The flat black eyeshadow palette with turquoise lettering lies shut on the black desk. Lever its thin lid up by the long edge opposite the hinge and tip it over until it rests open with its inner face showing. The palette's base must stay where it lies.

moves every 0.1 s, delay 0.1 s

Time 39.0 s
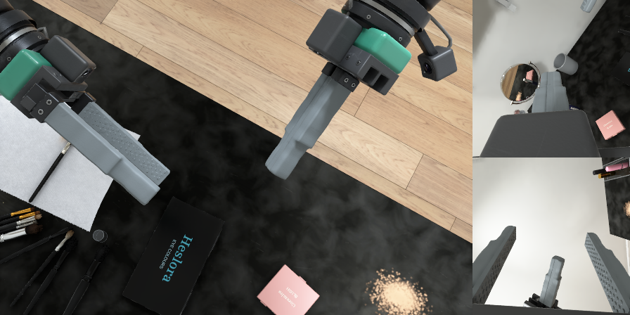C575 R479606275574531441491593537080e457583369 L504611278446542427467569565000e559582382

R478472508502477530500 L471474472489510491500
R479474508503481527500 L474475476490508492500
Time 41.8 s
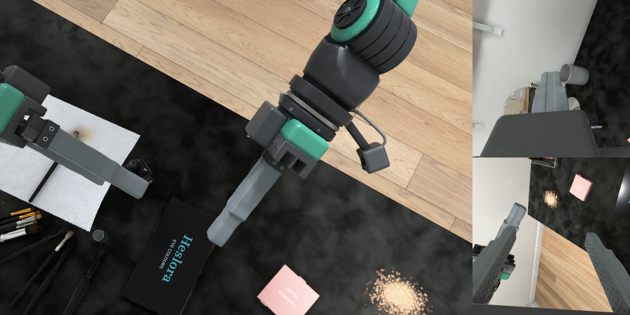C575 R469624279567567467440574529080e449599351 L491630266441538429487582555000e550599366

R500525500e500525499 L500525500e500526500
R500527500e500526500 L500527500e500526500
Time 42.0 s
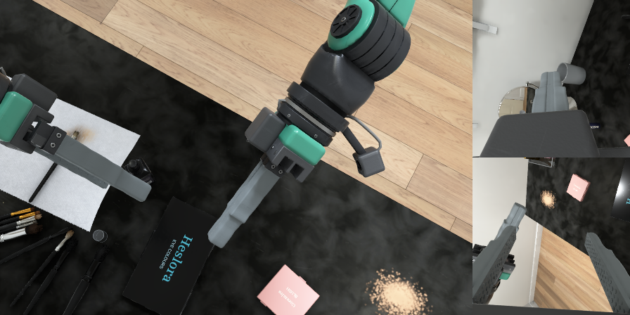C575 R469628279567567467440574529080e449603351 L491634266441538429487582555000e550603366

R500526500e500526500 L500526500e500526500
R500526501e500526500 L500526500e500526500
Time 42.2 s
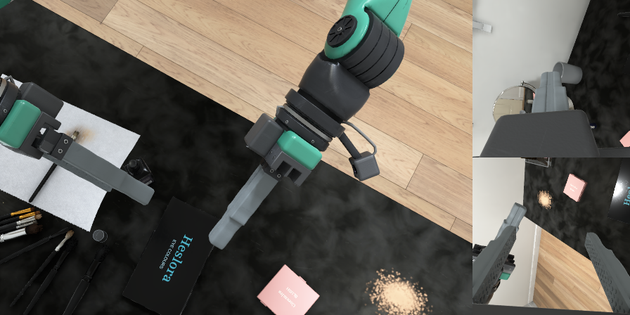C575 R469633279567567467440574529080e449608351 L491639266441538429487582555000e550608366

R500524501e500525499 L500524500e500526500
R500526500e500525500 L500526500e500526500
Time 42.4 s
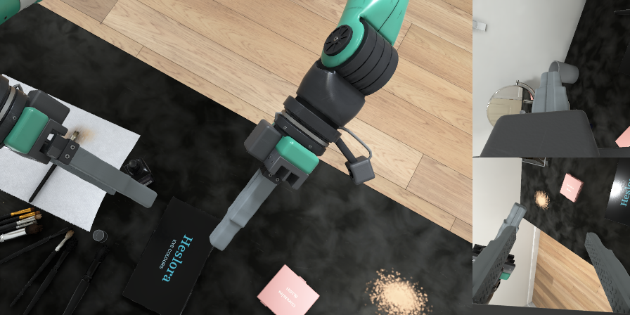C575 R469637279567567467440574529080e449612351 L491643266441538429487582555000e550612366

R500526500e500525499 L500526500e500526500
R500526500e500525499 L500526500e500526500
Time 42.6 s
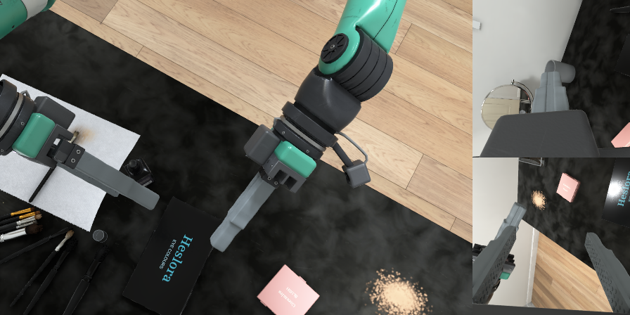C575 R469642279567567467440574529080e449617351 L491648266441538429487582555000e550617366

R500525500e500525499 L500525500e500526500
R500525500e500525499 L500525500e500526500
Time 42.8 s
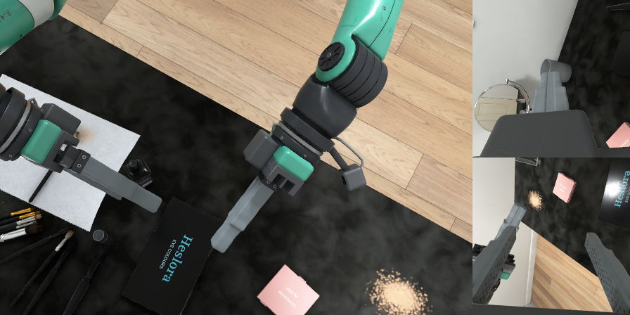C575 R469646279567567467440574529080e449621351 L491652266441538429487582555000e550621366

R500526500e500525500 L500526500e500526500
R500526500e500525500 L500526500e500526500
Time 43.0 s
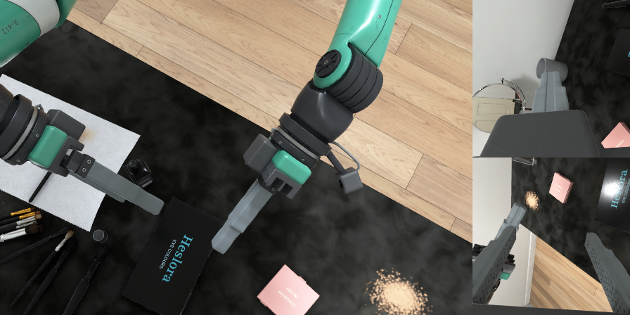C575 R469651279567567467440574529080e449626351 L491657266441538429487582555000e550626366

R500525500e500525499 L500525500e500526500
R500526500e500525499 L500526500e500526500
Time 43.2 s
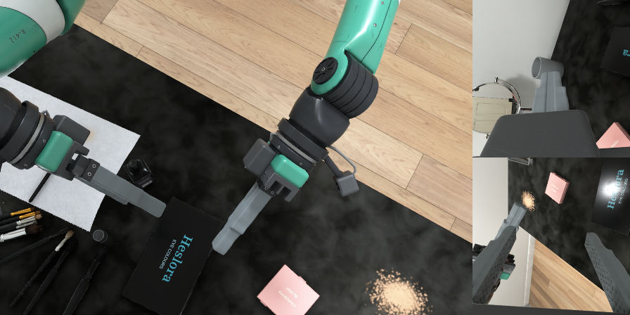C575 R469655279567567467440574529080e449630351 L491661266441538429487582555000e550630366

R500525500e500525499 L500525500e500526500
R500526500e500525500 L500526500e500526500
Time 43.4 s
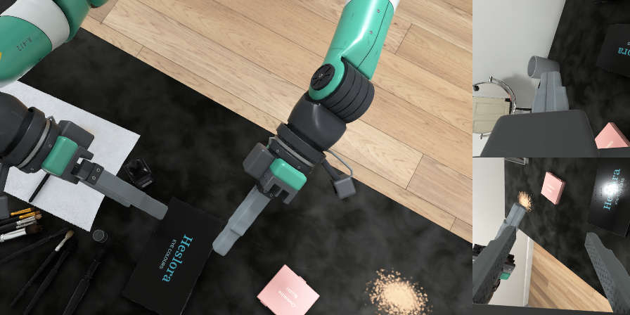C575 R469660279567567467440574529080e449634351 L491666266441538429487582555000e550634366

R500526500e500525500 L500526500e500526500
R500526500e500525500 L500526500e500526500
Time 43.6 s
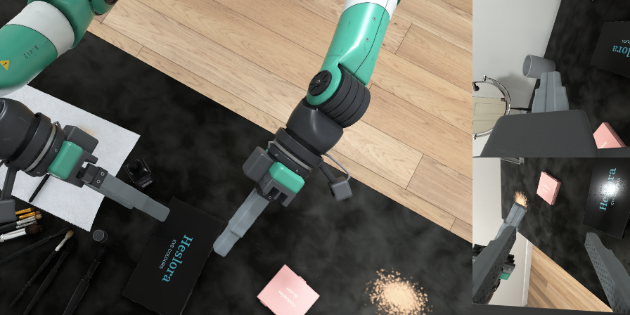C575 R469664279567567467440574529080e449639351 L491670266441538429487582555000e550639366

R500525500e500525499 L500525500e500525500
R500524500e500525499 L500524500e500525500
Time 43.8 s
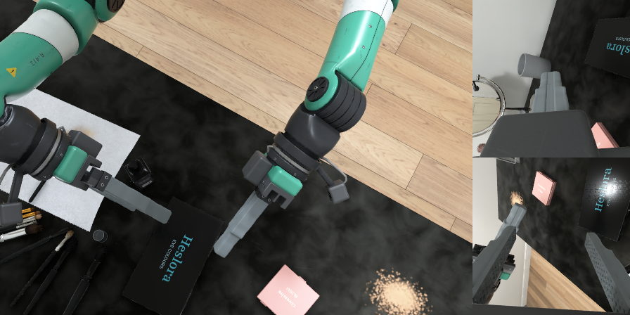C575 R469669279567567467440574529080e449643351 L491675266441538429487582555000e550643366

R500525500e500525499 L500525500e500525500
R500525500e500525500 L500526500e500525500
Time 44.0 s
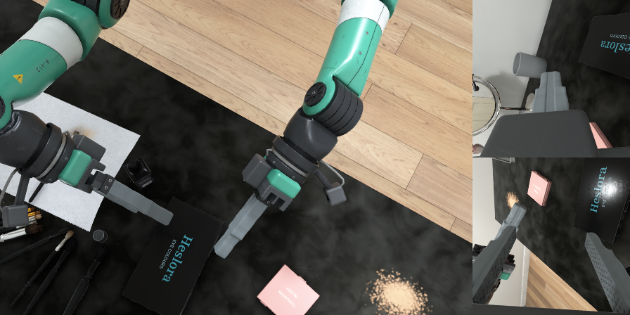C575 R469673279567567467440574529080e449648351 L491679266441538429487582555000e550648366

R500525500e500525500 L500525500e500525500
R500525500e500525499 L500525500e500525500
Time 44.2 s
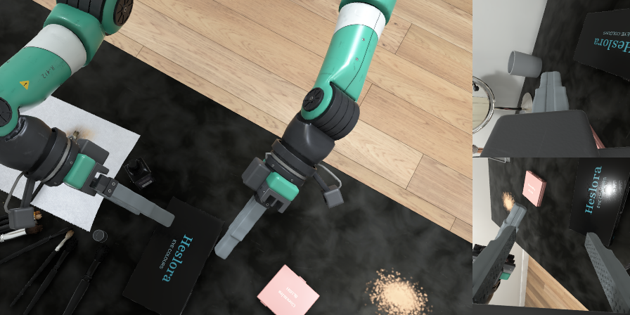C575 R469677279567567467440574529080e449652351 L491683266441538429487582555000e550652366

R500525500e500525499 L500524500e500525500
R500524500e500525499 L500524500e500525500
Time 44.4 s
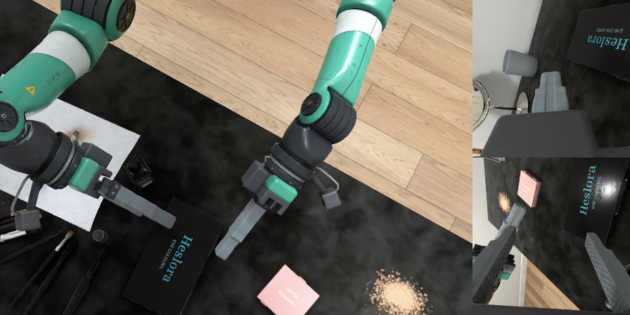C575 R469681279567567467440574529080e449656351 L491688266441538429487582555000e550656366

R500523500e500524499 L500523500e500525500
R500521500e499524499 L500521500e500525500
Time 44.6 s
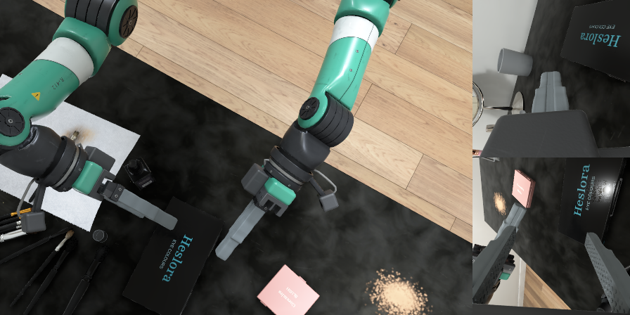C575 R469686279567567467440574529080e449661351 L491692266441538429487582555000e550661366

R500518500e499522498 L500518500e500524500
R500513500e499517498 L500514500e500519500
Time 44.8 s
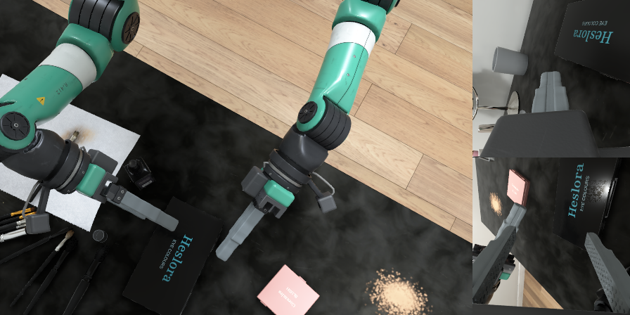C575 R469689279567567467440574529080e449665351 L491695266441538429487582555000e550665366

R500509500e499511499 L500509500e500512500
R500505500 L500505500
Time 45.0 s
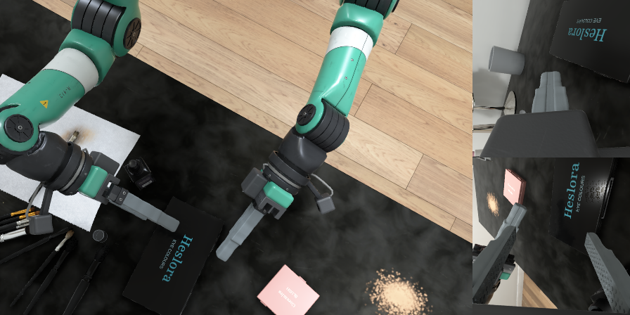C575 R469691279567567467440574529080e449668351 L491698266441538429487582555000e550669366

hold
hold
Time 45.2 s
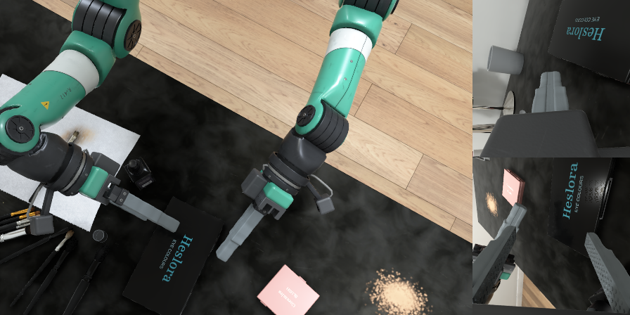C575 R469692279567567467440574529080e449670351 L491698266441538429487582555000e550670366

hold
R501507500 L499507500502500498500
R502514500 L499514500504500496500
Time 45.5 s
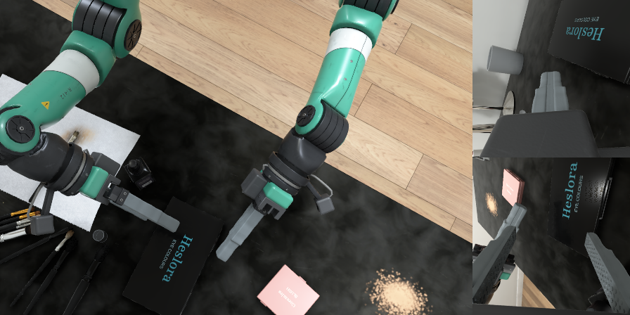C575 R469692279567567467440574529080e449670351 L491698266441538429487582555000e550670366

R502520499 L498521501506500495500
R502522499 L498523501506500495500
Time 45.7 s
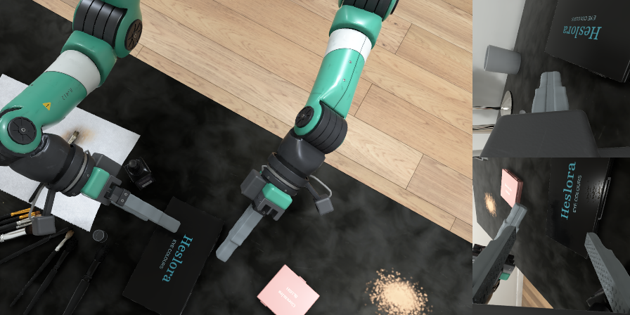C575 R469694279567567467440574530080e449670351 L491700266441541430488581557000e550670365

R502520499 L498522501506500495500
R503517499 L498517501505500496500
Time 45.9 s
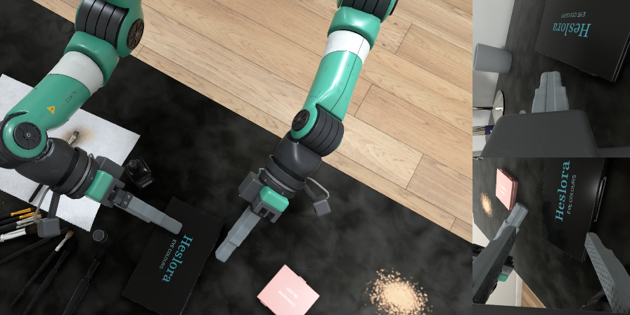C575 R469698279567567467440574529080e450671352 L491704266443545432491580560000e549668364

R503512499 L498513501
R503508499 L497508501
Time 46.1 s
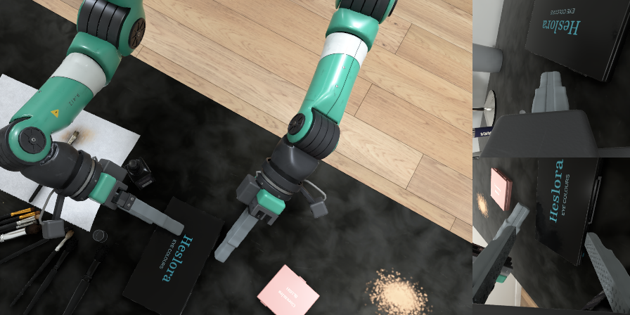C575 R470701279567567467440574529080e450671352 L490707266444549433493578562000e548667363

R503504499 L496504501
R503502498 L496502502
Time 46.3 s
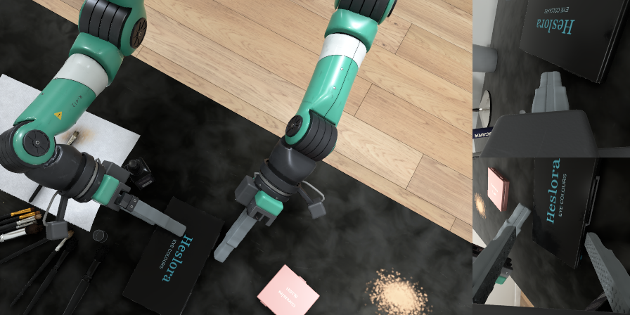C575 R470703278567567467440574529080e451672353 L490709266444550434493577563000e548666362

R503501498 L497501502
R502502498 L498501502
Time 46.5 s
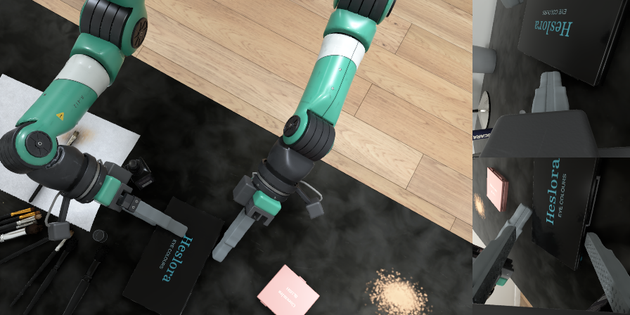C575 R471703278567567467440574529080e451672353 L489709266444550434493577563000e547666362

R502503499 L498500501
R502503499 L498500501
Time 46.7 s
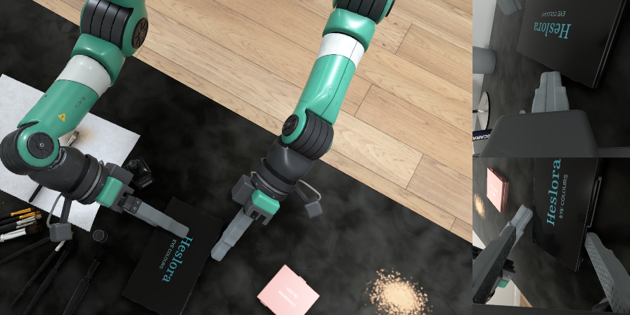C575 R471703278567567467440574529080e451672352 L489710267444550434494577563000e547666363

R504504499 L496500502
R506504498 L495500503
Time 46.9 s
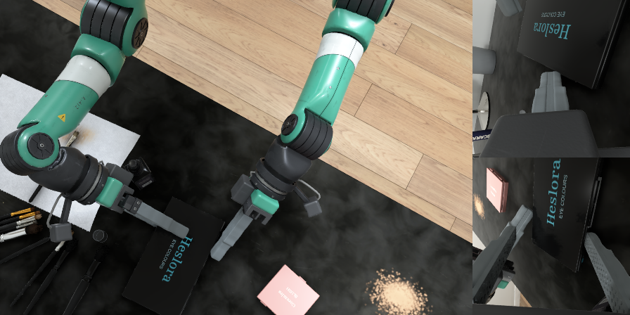C575 R471703278567567467440574530079e451672352 L488710267444550433493577563000e547666363

R508503497501500499500 L493500504
R509502495503500497500 L491501505
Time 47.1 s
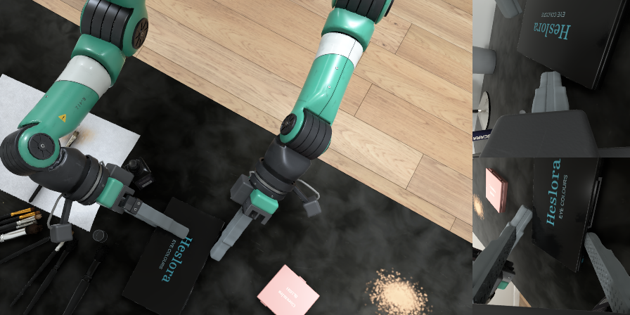C575 R471703278566568468439574530080e451672352 L488710267445550433493577563000e547666363

R509502495506500495500
R508502494509499492500 L491501506
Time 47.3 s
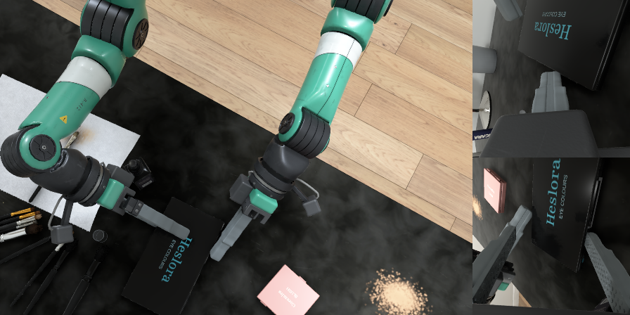C575 R471703277565569469439572532080e451671351 L488709267446550432493578562000e547666363

R508501493511499491500
R508501493512500490500
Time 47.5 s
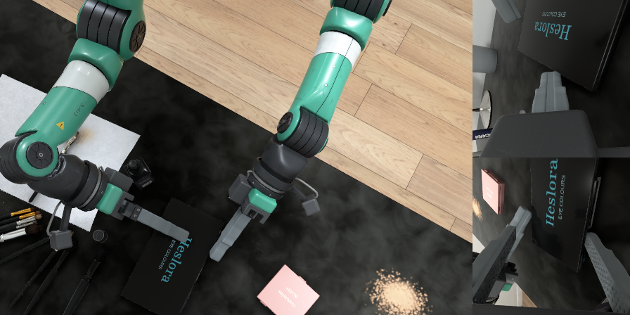C575 R471703277567569473440572536080e450668349 L488709267446550432493578562000e546666363

R508502493511500490500
R508502495511500489500
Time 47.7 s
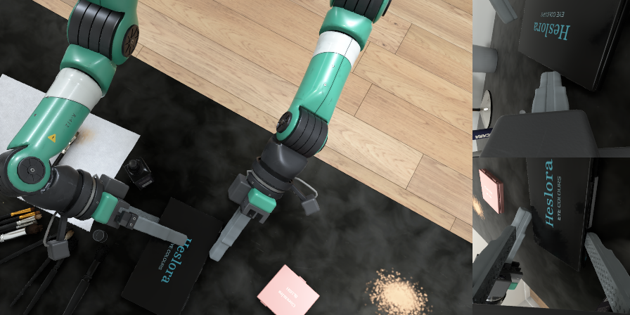C575 R471703276569569479442570542080e449664345 L488709267446550432493578562000e546666363

R509502496507500491500
hold
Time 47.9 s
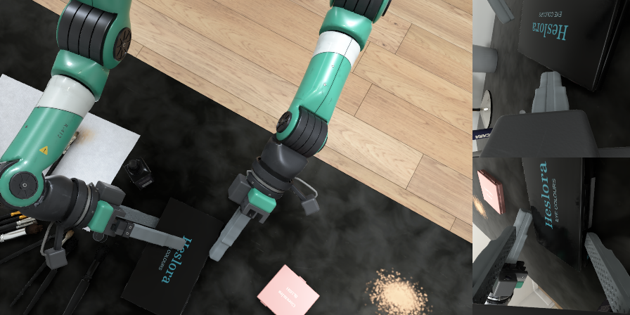C575 R470703275572568484445569547080e447659341 L488709267446550432493578562000e546666363

hold
hold
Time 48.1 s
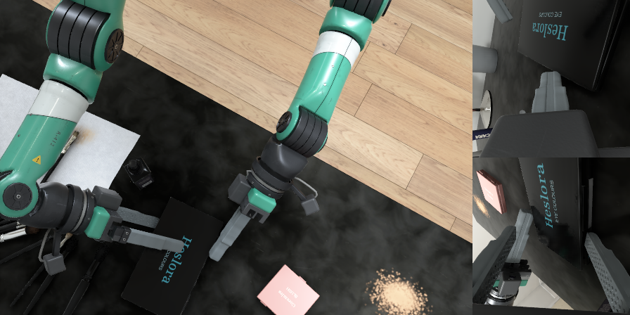C575 R470703275573567487447568550080e446655338 L488709267446550432493578562000e546666363

R508501500 L495502505
R506500501 L497502504
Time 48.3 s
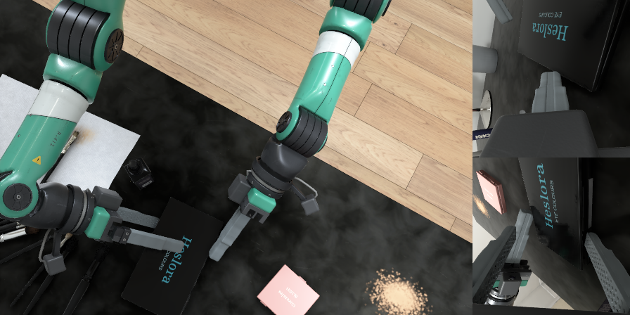C575 R470703275573567487447568550080e446655338 L488709267446550432493578562000e546666363

R503498502 L500502502
R501497503 L502502501
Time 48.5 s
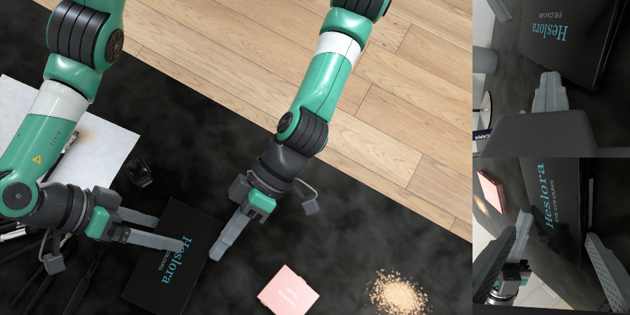C575 R470703275574566486447569550080e446655339 L488709267446549432493578562000e546666363

R501495502 L503502500
R501492501
